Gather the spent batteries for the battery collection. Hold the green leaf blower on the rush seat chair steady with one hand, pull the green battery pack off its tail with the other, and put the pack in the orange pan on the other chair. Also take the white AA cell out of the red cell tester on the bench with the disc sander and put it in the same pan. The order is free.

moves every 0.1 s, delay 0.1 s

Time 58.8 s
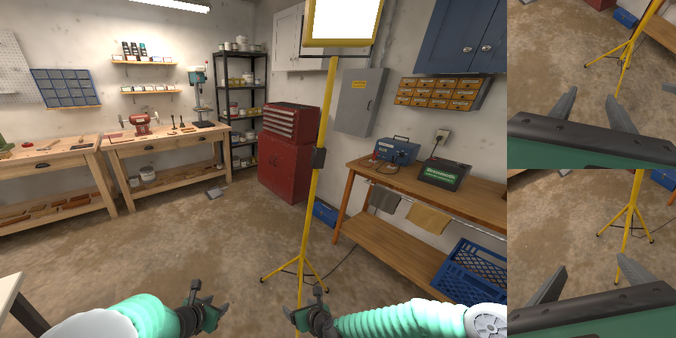C526 R541701355482574565597500526092e590587282 L469682347525574562593500462054e460563268 E500526

B571503551
B570503550
B569503549
B567503548
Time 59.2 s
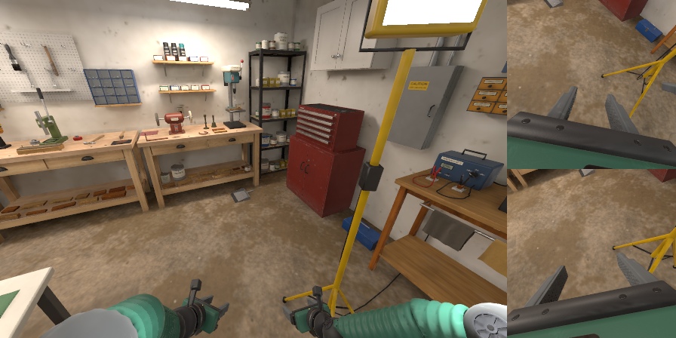C526 R541701354482574565597500526092e590587282 L469683347525574562593500462054e460563267 E500526

B564503546
B562503544
B559502542
B555502540
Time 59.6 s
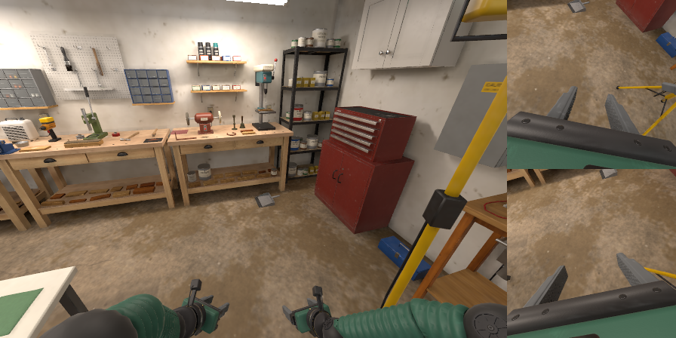C526 R541701354482574565597500526092e591587282 L469683347525574562593500462054e460563267 E500526

B551502537
B547501534
B542501531
B538501527
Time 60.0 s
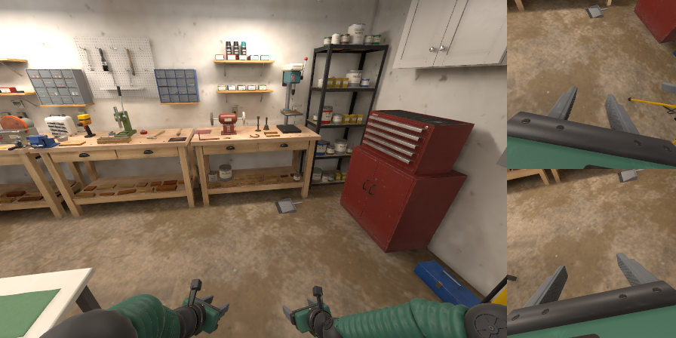C526 R541701354482574564597500526092e591587282 L470683346525574562593500462054e461563267 E500526

B533501523
B527501519
B522500516
B516500512
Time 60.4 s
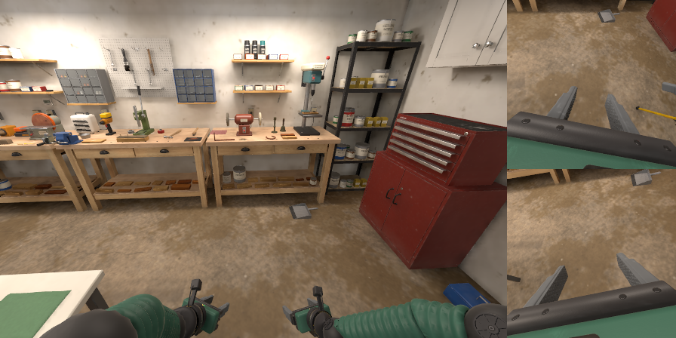C526 R541701354482574564597500526092e591587281 L470683346525575562593500462054e461563266 E500526

B510500508
B505500504
B503500501
B506500499
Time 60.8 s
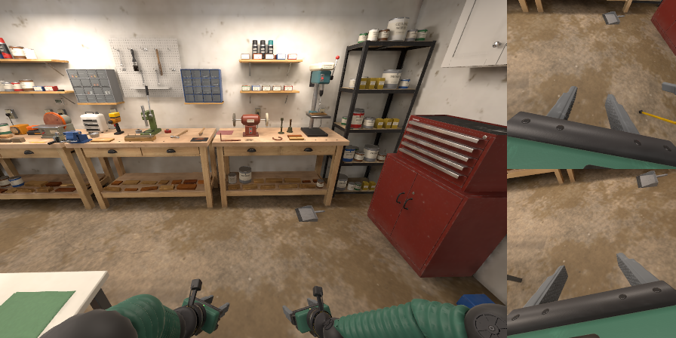C526 R542701354482574564597500526092e591587282 L470683346525574562593500462054e461563267 E500526

B512500499
B518500500
B524500500
B530500500
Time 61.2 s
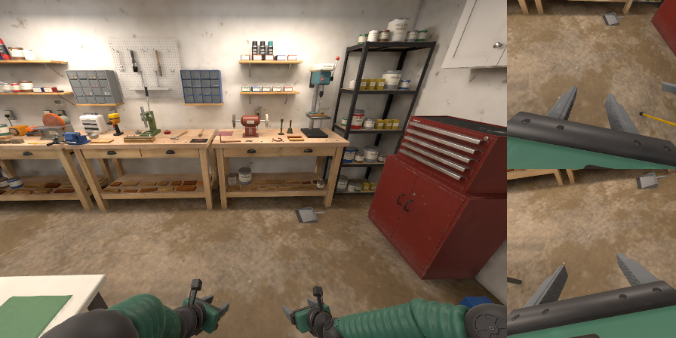C526 R541701355482574565597500526092e591588283 L470682347525574562593500462054e461563268 E500526

B535500500
B539500500
B544500500
B549500500
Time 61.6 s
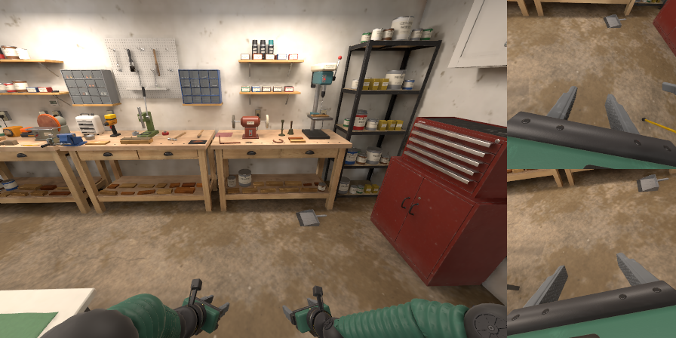C526 R542701355482574565597500526092e591588283 L470683347525574562593500462054e461563268 E500526

B553500500
B557500500
B561500500
B563500501
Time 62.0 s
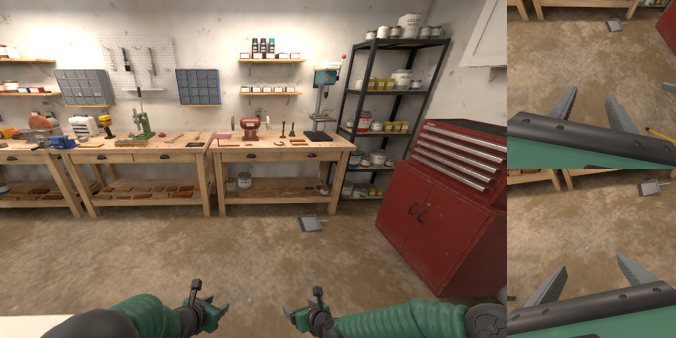C526 R542701355482574565597500526092e591588283 L470682347525574562593500462054e461563268 E500526

B565500501
B568500500
B570500500
B571500500
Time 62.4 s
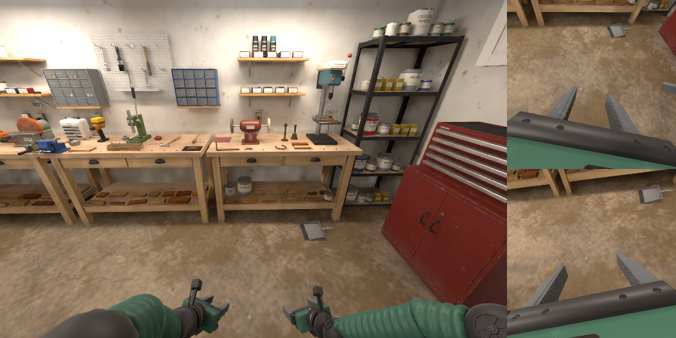C526 R542701355482574565597500526092e591588283 L470682347525574562593500462054e461563268 E500526

B571500500
B571500500
B571500500
B570500500
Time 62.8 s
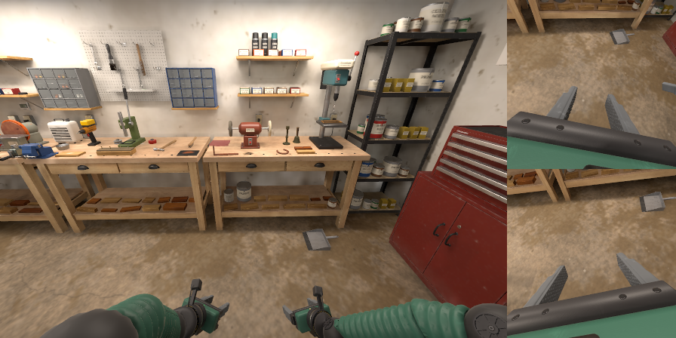C526 R541701354482574565596500526092e591587282 L470683347525574562593500462054e461563267 E500526

B569500500
B567500501
B565500501
B562500500
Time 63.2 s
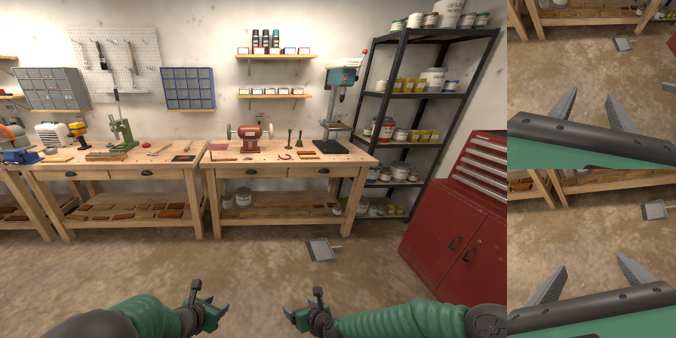C526 R541701354482574565596500526092e591587282 L470683347525575562593500462054e461563267 E500526

B559500500
B555500500
B551500500
B547500500
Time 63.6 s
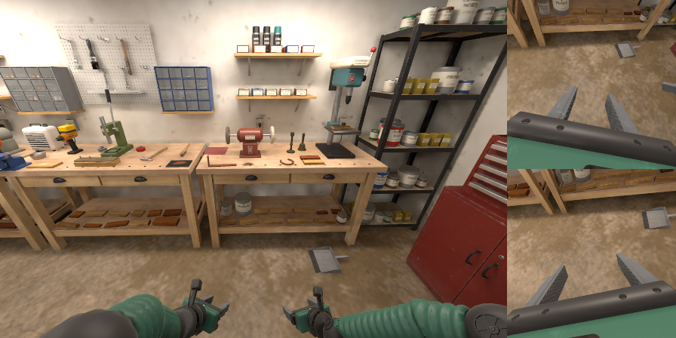C526 R542701354482574564596500526092e591587282 L470683346525575562593500462054e461563267 E500526

B543500500
B538500500
B533500500
B527500500
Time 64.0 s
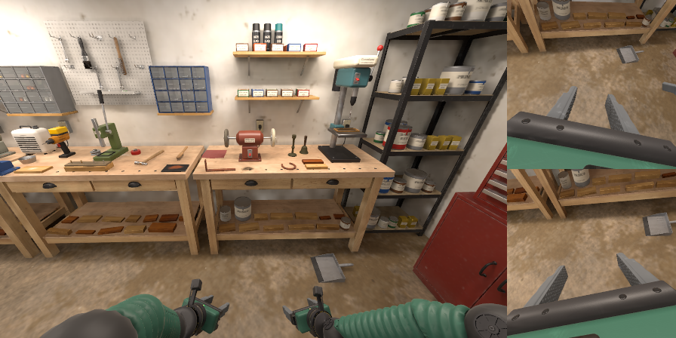C526 R541701354482574564596500526092e591587281 L470683346525575562593500462054e461563267 E500526

B522500500
B516500500
B510500500
B505500500
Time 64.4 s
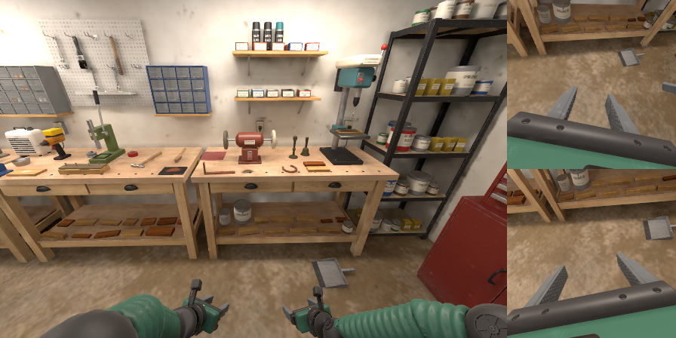C526 R541701354482574564596500526092e591587281 L470683346525575562593500462054e461563267 E500526

B503500503
B506500508
B512500514
B518501520
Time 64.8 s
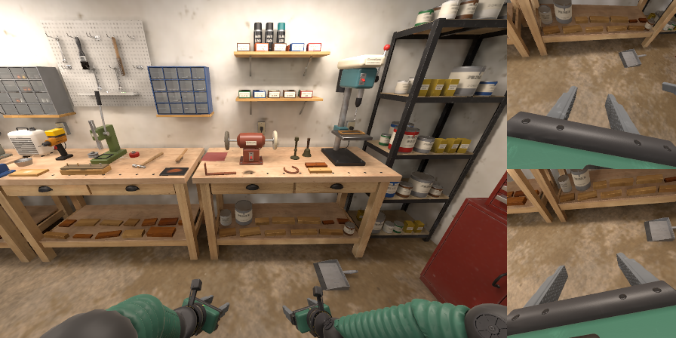C525 R541700355482574565596500526092e591587283 L470682347525574562593500462054e461563268 E500526

B524501526
B529501532
B534501539
B539501544
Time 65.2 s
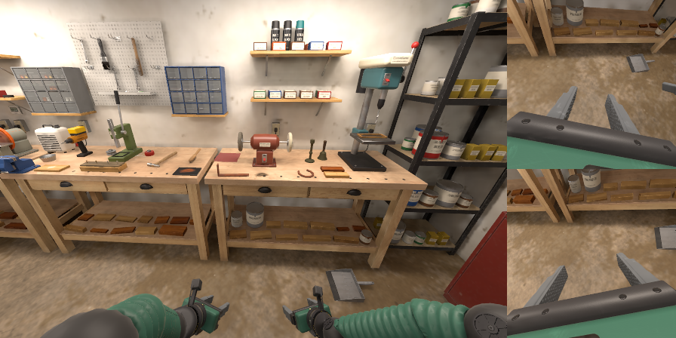C526 R541701355482574565596500526092e591588283 L470682347525574562593500462054e461563268 E500526

B544502549
B549503554
B552503559
B556503563
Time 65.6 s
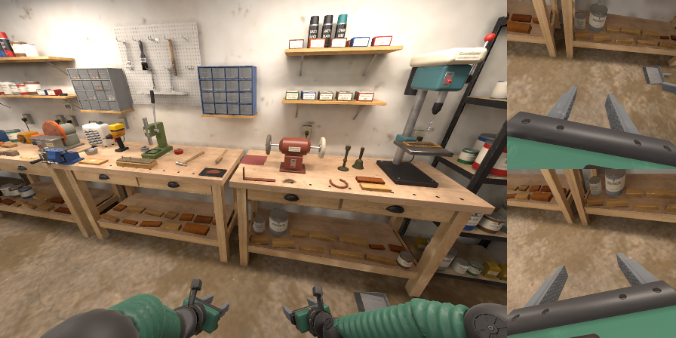C526 R541701355482574565596500526092e590588283 L469682347525574562593500462054e460563268 E500526

B560503566
B562504570
B564505573
B567505575
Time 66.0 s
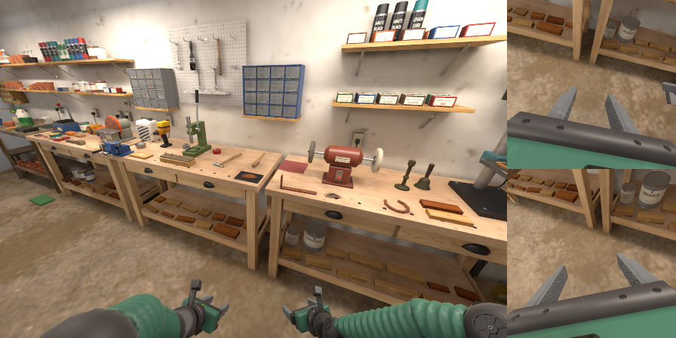C526 R541701355482574565596500526092e590587282 L469683347525574562593500462054e460563268 E500526

B569505577
B570505579
B571505580
B572505580
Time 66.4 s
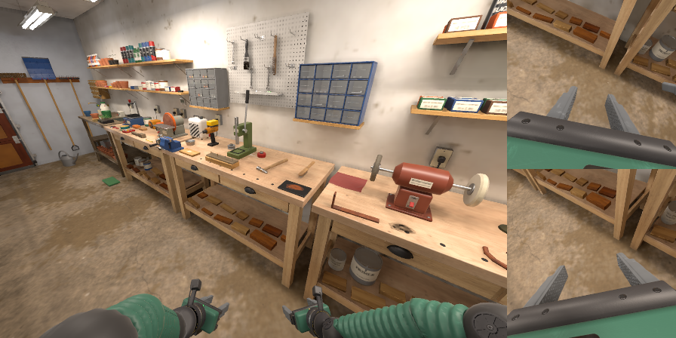C526 R541701354482574564596500526092e590587282 L469683347525574562593500462054e460563267 E500526

B571505580
B570505579
B570505578
B569505577
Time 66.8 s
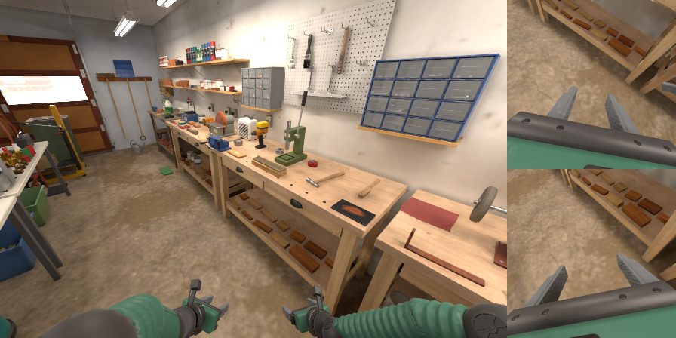C526 R541701354482574564596500526092e590587282 L469683347525574562593500462054e459563267 E500526

B566505575
B564504572
B562504569
B558504566
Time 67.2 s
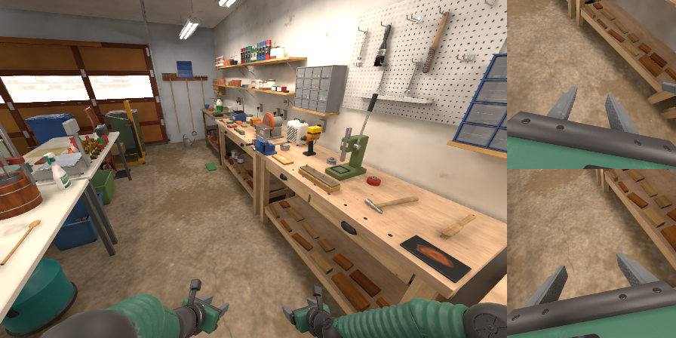C526 R541701354482574564596500526092e590587282 L469683346525574562593500462054e460563267 E500526

B555503562
B551503557
B547503552
B543502548
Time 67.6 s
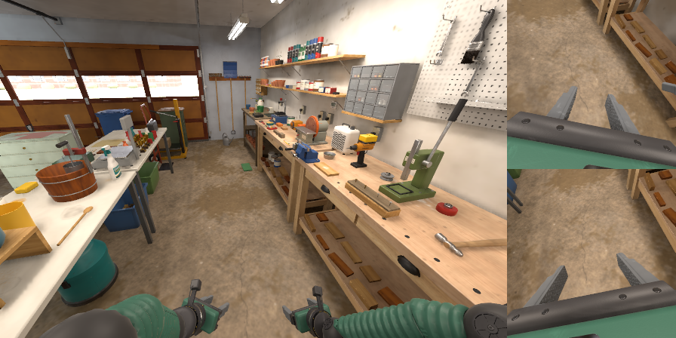C526 R541701354482574564597500526092e590587282 L469683346525574562593500462054e460563267 E500526

B538501543
B532501537
B527501531
B522500525
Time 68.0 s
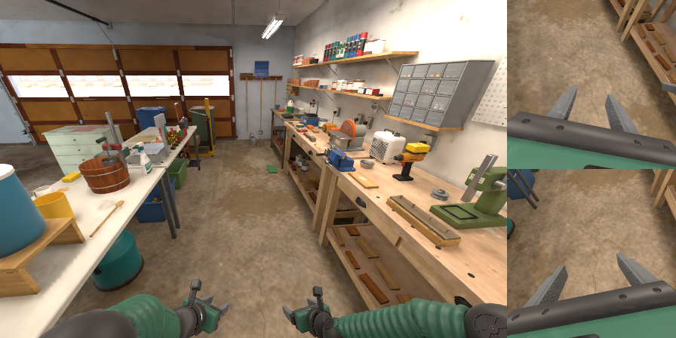C526 R541701354482574564597500526092e591587281 L470683346525575562593500462054e461563267 E500526

B517500519
B512500512
B506500506
B503500502
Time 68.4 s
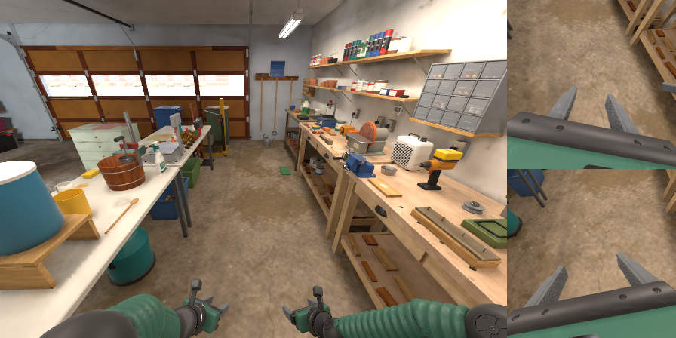C526 R542701354482574564597500526092e591587281 L470683346525574562593500462054e461563267 E500526

B506500500
B513500499
B520500500
B527500500
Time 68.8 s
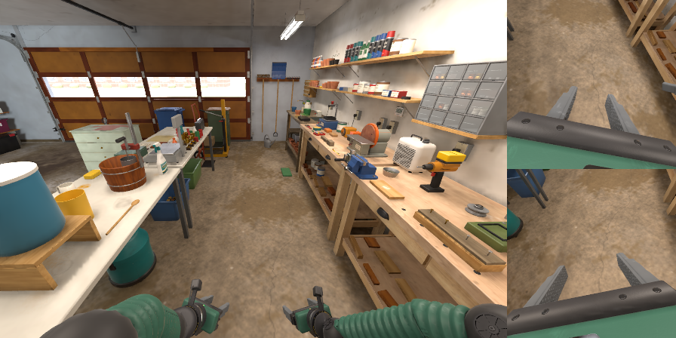C525 R542700355482574565597500526092e591588283 L470682347525574562593500462054e461563269 E500526

B534500500
B540500500
B545500500
B550500501
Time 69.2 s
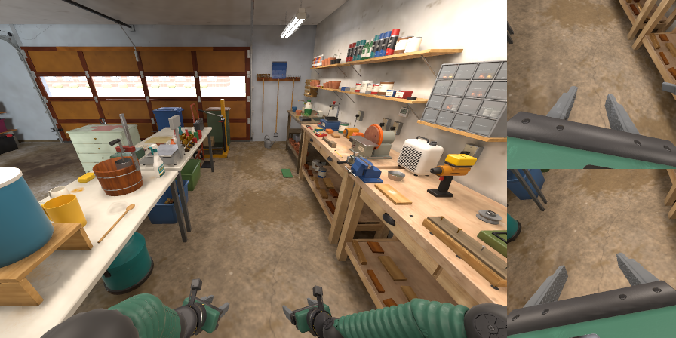C526 R542701355482574565597500526092e591588283 L470682347525574562593500462054e461563268 E500526

B555500501
B559500500
B562500500
B565500501
